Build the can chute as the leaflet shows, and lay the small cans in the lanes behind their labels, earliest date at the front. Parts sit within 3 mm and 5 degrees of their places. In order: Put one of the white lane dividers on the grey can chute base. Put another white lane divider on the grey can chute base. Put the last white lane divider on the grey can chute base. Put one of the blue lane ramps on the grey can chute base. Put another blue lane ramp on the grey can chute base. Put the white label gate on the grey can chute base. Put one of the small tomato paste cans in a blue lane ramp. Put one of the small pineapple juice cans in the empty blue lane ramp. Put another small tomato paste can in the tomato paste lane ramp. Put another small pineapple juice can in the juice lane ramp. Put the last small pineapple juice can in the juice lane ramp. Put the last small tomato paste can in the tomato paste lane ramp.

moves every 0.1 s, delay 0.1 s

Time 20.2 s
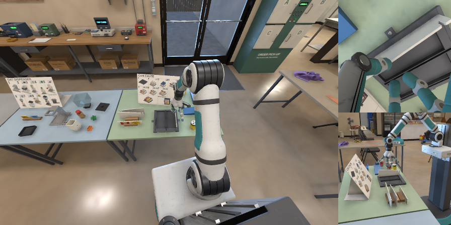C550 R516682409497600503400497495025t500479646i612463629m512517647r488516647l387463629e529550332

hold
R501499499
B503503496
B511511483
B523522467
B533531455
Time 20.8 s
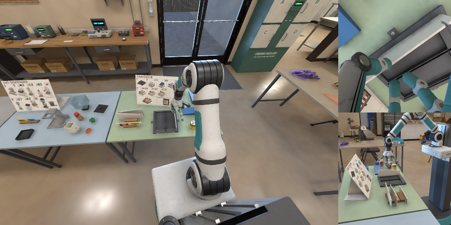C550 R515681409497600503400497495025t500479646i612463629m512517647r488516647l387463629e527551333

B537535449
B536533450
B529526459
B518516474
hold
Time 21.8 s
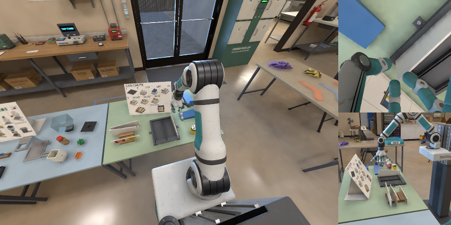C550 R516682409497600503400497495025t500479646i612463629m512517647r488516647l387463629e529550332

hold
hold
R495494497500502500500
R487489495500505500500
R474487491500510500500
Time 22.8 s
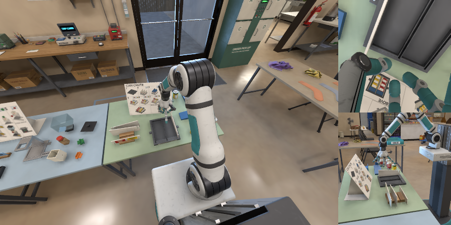C550 R487676399499600502405499532025t500479646i612463629m512517647r488516647l387463629e517547325

R441499480499522501500
R441500480499522501500
R440502479499522501500
R441503479499522501500
R441504480500522500500
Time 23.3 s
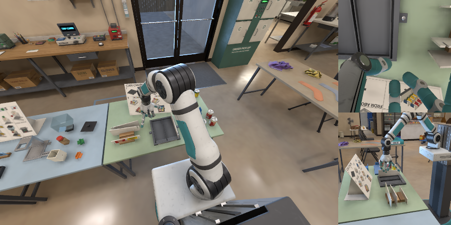C550 R454677389500600501426499567025t500479646i612463629m512517647r488516647l387463629e502551323

R441505480500522500500
R441506480499522501500
R442507480499521501500
R444509481500521501500
R448512481500520500500
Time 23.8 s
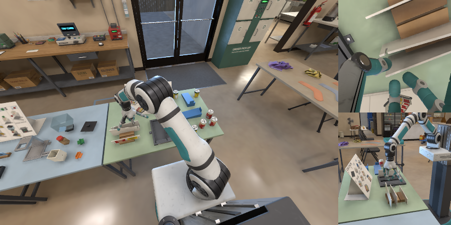C550 R422681378501600500458500591025t500479646i612463629m512517647r488516647l387463629e486562321

R458514485500516500500
R469515489500511501500
R484516494500506501500
R495515497
R500509499
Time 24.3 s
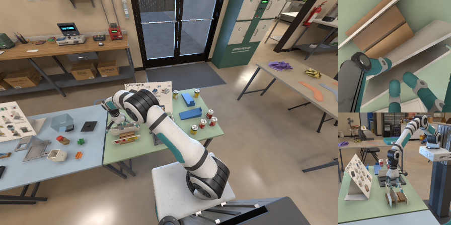C550 R408689374501600500475501597025t500479646i612463629m512517647r488516647l387463629e477572320

R501503499500500501500
hold
hold
R502498500
hold
R502498500
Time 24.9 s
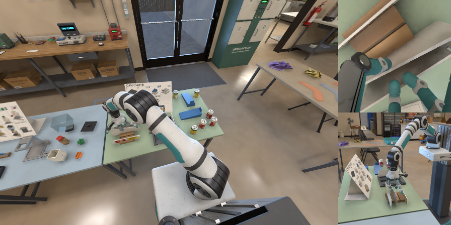C550 R408691374501600500475500597025t500479646i612463629m512517647r488516647l387463629e477573321

R502498500
hold
hold
hold
R501503499t500503500m497496499r502497500
R501508498t500504500m496495499r503496500
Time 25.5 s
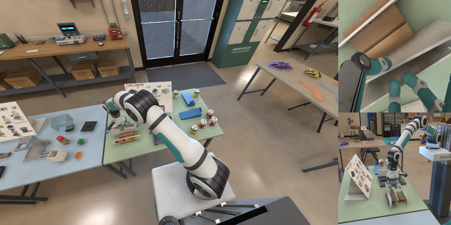C550 R408690374501600500475500597025t500479646i612463629m512517647r488516647l387463629e477574321

R500512498t500504501r503496500
R500513499t500504500m497496500r503495500
R501512499t500505500m497496500r503495500
R502509499t500506499m497496500r504495499
Rt500505500m497496500r504495499
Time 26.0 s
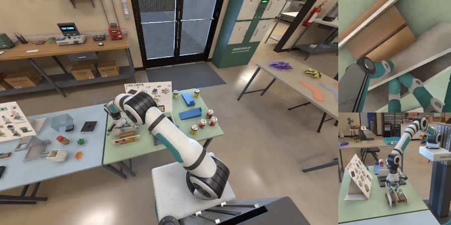C550 R408697373501600500475501597010t500486647i612463629m507510647r492510647l387463629e475577322

Rt500505500m497496500r504495501
Rt500499500m496495501
Rt500502499r503498498
Rt500510494i498501502m494493493r507492492l501501501
Rt500518489i494502505m489488487r511487487l504502504
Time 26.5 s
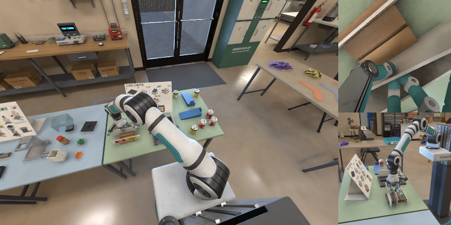C550 R408698373501600500475500597004t500488647i612463629m507507650r494507649l387463629e475577322

Rt500522485m487484484r513483485l506502506
Rt500520486i494502505r513484486l506502505
Ri494502505l506502505
Ri494502505l506502505
R500499499i494502504l506502505
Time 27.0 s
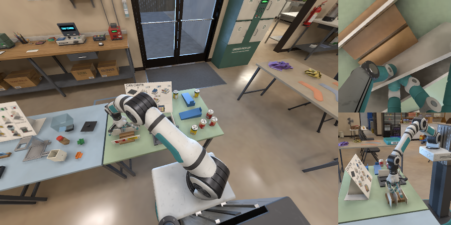C550 R408698373501600500475500597001t500491646i604466636m506507647r495506647l395466636e475577322

Ri494502504m487485487
Ri493502504r513483486
R501498499i493502504
Ri494502504
Ri494502503
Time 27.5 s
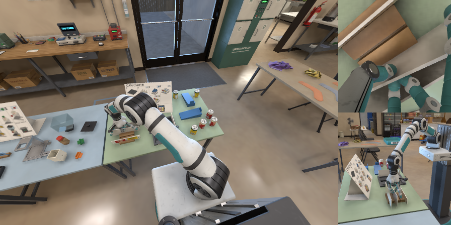C550 R408698373501600500475500597001t500491646i595469642m506507647r495506647l400468640e475578322

R501494499
R501486499i498501500m488485487
R501476499i499500500
R502468499
R504464500500501500500
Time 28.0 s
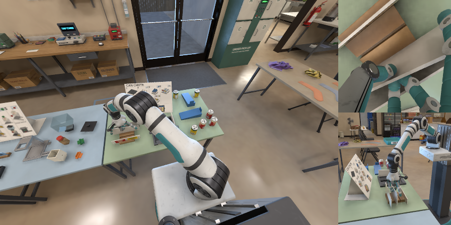C550 R408693373500600500475500597001t500491646i590471645m506507647r495506647l400468640e476575321

R507463501500503500500
R517465502501509500500
R532468503501517500500
R544473504500524500500
R551479506500527500500m488486488r514483485
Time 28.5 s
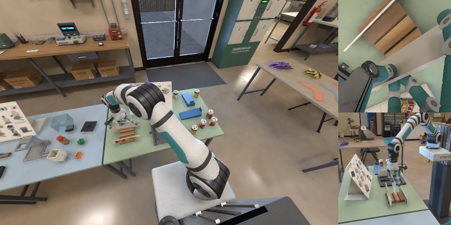C550 R418674374500600501493499600001t500491646i589471645m506507647r495506647l400468640e487558317

R553486506501528500500
R552491506501529501500
R553494505501529500500
R553497505500528500500
R553500505500528500500
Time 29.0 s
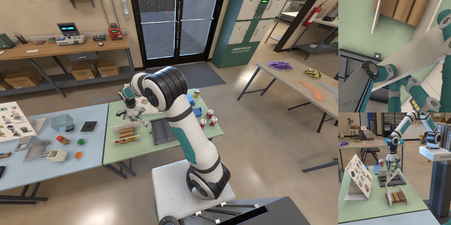C550 R445668378500600502545498589001t500491646i589471645m506507647r495507647l400468640e502546314

R553503506501529501500
R553506506501529501500
R553509505500528500500
R552514505500528500500
R550520506501527501500
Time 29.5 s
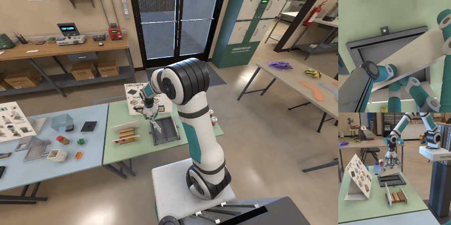C550 R473672381499600503584499554001t500491646i589471645m506507647r495507647l400468640e514541315

R543525505501523501500m488487489
R531529503501516500500
R518528501501510500500
R508523499
R503514499
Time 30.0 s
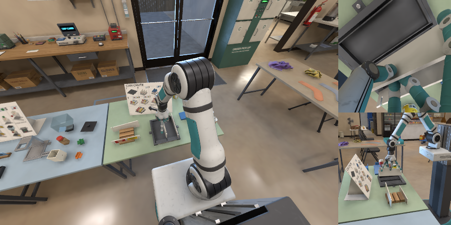C550 R489687383499600504597500524001t500492646i589471645m506507647r495507647l400468640e516545322

hold
Rt501520487r515482484
hold
hold
R501500500
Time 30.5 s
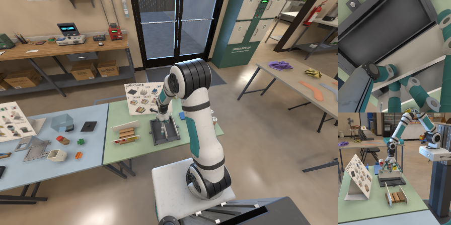C550 R489689383499600504597500525001t500492646i589471645m506507647r495507647l400468640e515546323

R501503500500500499500
R501504500
R500504500
R501504500
R501505500500500499500
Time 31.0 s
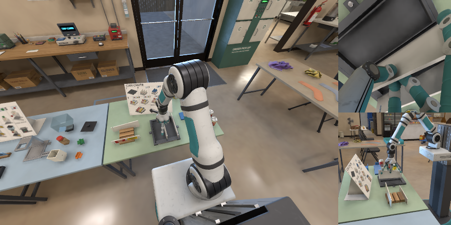C550 R489692383500600504597499525001t500492646i589471645m506507647r495507647l400468640e514548325

R501505499t501519486m488488489
R501505499
R501504499
R502503498t501519487r515481483
R502501496t501519487m487487489
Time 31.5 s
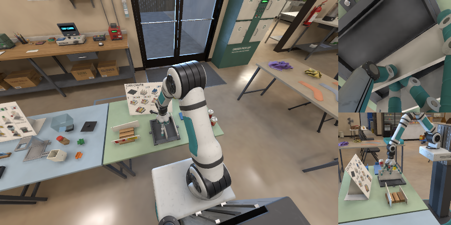C550 R489695383501600504597498525001t500492645i589471645m507507647r495507647l400468640e513549326

R503499494t501519487
R502499495t501519487
R501501498498500500500t501519487
R500503501497500500500t501519487
R501503502497500500500t502519487m487488490
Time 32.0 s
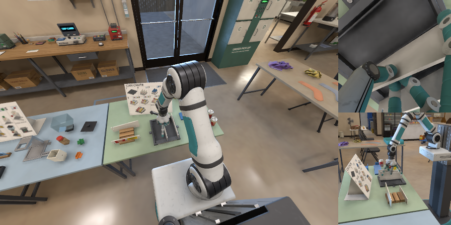C550 R489696382501600502597498525001t500492645i589471645m507507647r495507647l400468640e513550327

R501502502t502519487
R500502502499500500500t502519487
R500503501t502519486r515481482
R501503500t502519486
R501502500t502519486
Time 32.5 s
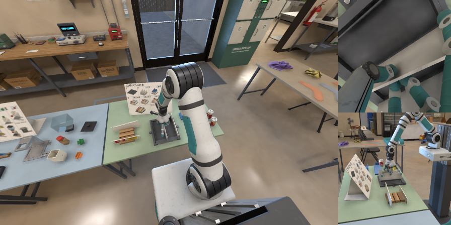C550 R489698383502600500597498525001t500492645i589471645m506508648r495507647l400468640e513552329

Rt502519487
Rt502518487r516480482
Rt502518487
Rt502518487
Rt502518487
Rt501514491m491491493r512485488
R501500499t500505497m497497498r504495496
Rt500499500m500501500r500501500
hold
Rm500501500r500500499
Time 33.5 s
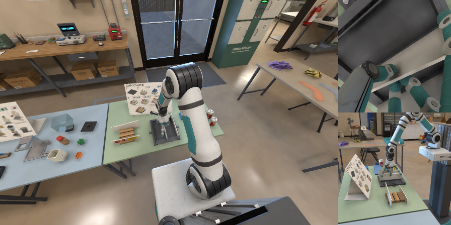C550 R489698383502600500597498525006t500490646i589471645m508509648r494509648l400468640e512552329

Rt500499499m500500499r500500499
Rt500497499m501502499r499502499
Rt500492500i508498496m504505499r496505500l496499497
Rt500489501i513496493m505507499r495507500l494498495
Rt500492501i513496492m504506499l491497492
Rt500497501i513496491m502504500l492497494
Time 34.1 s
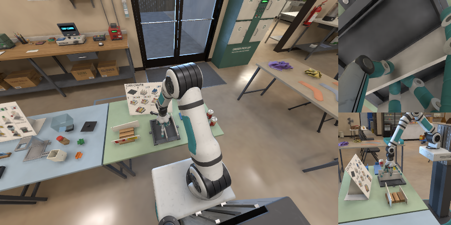C550 R489699383502600500597498525020t500481646i598468640m511514647r490514647l397467637e512552330

R501499500i511496491l493497494
Rl495498496
Ri506498495
Rl499500499
hold
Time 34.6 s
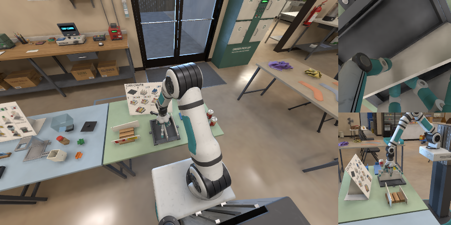C550 R489699383502600500597498525025t500480647i611464630m512517647r488517647l388463630e512552330

hold
R501491499l498499498
R501483499l497499497
R498476499500498500500
R492475500500495500500
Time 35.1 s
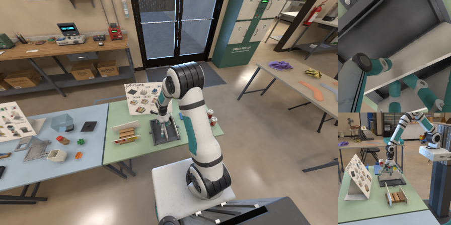C550 R489694383502600500597498525025t500480647i613463629m512517647r488517647l388464630e514549326

R479477500500488500500
R466481500500481500500
R456485500500475500500
R452488500500473501500
R450491500499472501500
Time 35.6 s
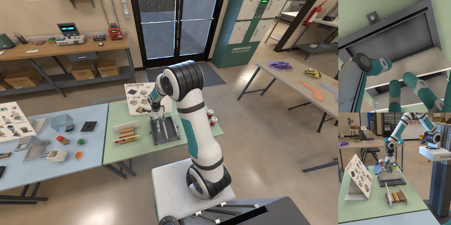C550 R473684383502600501584498554025t500480647i613463629m512517647r488517647l389464631e507548322

R450493500499472501500
R450495500500472501500
R450495500500472501500
R451497500500472501500
R451498500500472501500
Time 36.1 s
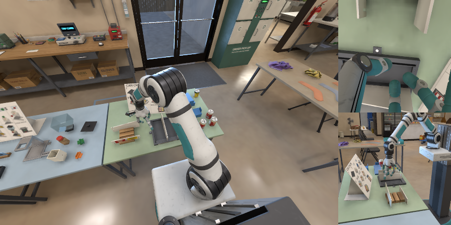C550 R445681384501600500545499589025t500480647i613463629m512517647r488517647l389464631e495556322

R450500500500472501500
R450502500500472501500
R452504499500473501500
R456506499501474501500
R463510500501479501500
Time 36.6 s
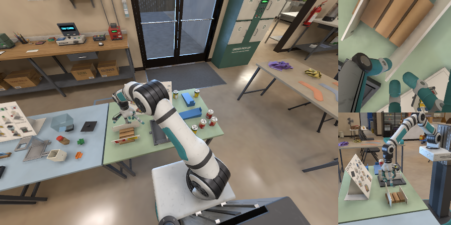C550 R418683384500600500495500600025t500480647i613463629m512517647r488517647l389464631e482570324

R473514500500484501500
R486516500500491501500
R496515500
R500508499
hold
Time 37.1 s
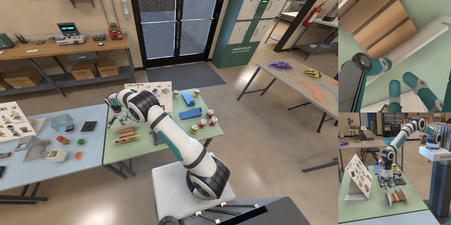C550 R408690384500600501475499597025t500480647i613463629m512517647r488517647l389464631e477579325

R502499499
hold
hold
hold
R501502499t500503500m498497500r502496500
R502506499t500505500m497496500r503495500
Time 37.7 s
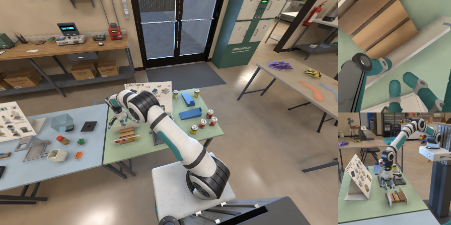C550 R408691384499600501475499597025t500480647i613463629m512517647r488517647l389464631e477578325

R502511499499500499500t500505500m497496500
R501514500t500505500m497495500r504495499
R501513500500500500500t500505500m497495500r504495500
R501508499t500505500m496495500r503495500
R502503499t500505500m496495500r503495500
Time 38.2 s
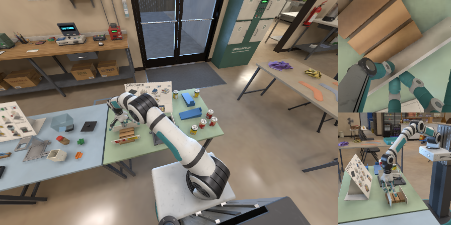C550 R409697384500600500475500597009t500488647i613463629m508511647r493510647l389464631e476583327

Rt500505500m496495500r505494502
Rt500500499m495493501r502498499
Rt500508495i498501502m494493494r507492492l500500499
Rt500516489i495502505m490487487r511486486l502501502
Rt500522485i494502505m487484482r513483484l505502504
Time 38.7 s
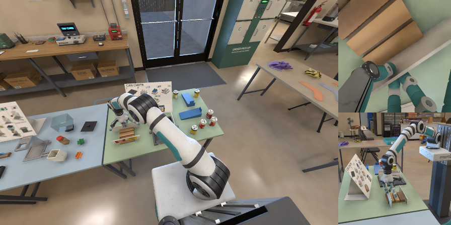C550 R409698384500600500475500597003t500490647i612464630m506506650r494507648l390464632e476583327

Ri494502505m487484485l506502505
Ri494502505l506502505
Ri494502505m487484487l506502505
Ri494502505
R501493499
